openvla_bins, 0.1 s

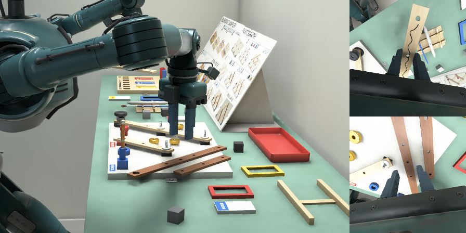R 15 36 1352, -2 97 25, 72 19 -67, 38. L -133 -158 1827, -2 97 25, 56 -20 81, 25. Base. Camera 442, 2 -97 -25

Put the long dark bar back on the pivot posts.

128 130 129 128 128 128 88 128 128 128 128 128 128 44 128 128 128
